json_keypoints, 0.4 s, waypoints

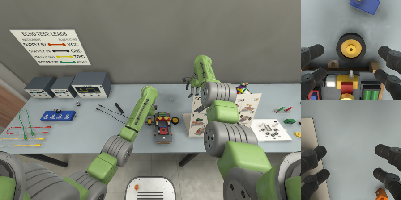R 693 -301 947, 0 0 -100, 100 1 0, 63, tips 19 -39 146, 18 39 147, -18 40 147, -18 -39 147. L 522 6 876, 0 0 -100, 100 0 0, 70, tips 18 43 146, 18 -43 146, -18 -43 147, -18 43 147. Base. Head 0 52. Camera 111 -2 1598, 62 0 -79, 0 -100 0
{"right": {"points": [693.3, -301.1, 1067.1, 651.7, -301.7, 947.1, 734.4, -300.6, 947.0], "thumb": [18.5, -39.3, 146.2], "index": [18.4, 39.4, 146.7], "middle": [-18.4, 39.7, 146.8], "ring": [-18.4, -39.5, 147.0]}, "left": {"points": [522.1, 5.3, 996.0, 566.9, 5.8, 875.9, 476.8, 5.4, 876.1], "thumb": [18.4, 43.2, 146.1], "index": [18.4, -42.9, 146.4], "middle": [-18.4, -42.8, 146.7], "ring": [-18.4, 42.7, 146.8]}, "base": [0.0, 0.0, 0.000], "head": [0.000, 0.902]}

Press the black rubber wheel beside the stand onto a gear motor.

{"right": {"points": [693.1, -300.8, 1067.4, 651.4, -301.5, 947.4, 734.2, -300.3, 947.3], "thumb": [18.5, -39.5, 146.2], "index": [18.4, 39.5, 146.6], "middle": [-18.4, 39.5, 146.8], "ring": [-18.4, -39.3, 147.0]}, "left": {"points": [521.9, 5.5, 973.7, 566.9, 6.1, 853.6, 476.1, 5.7, 853.9], "thumb": [18.4, 43.4, 146.1], "index": [18.4, -43.5, 146.4], "middle": [-18.4, -43.3, 146.7], "ring": [-18.4, 42.8, 146.4]}}
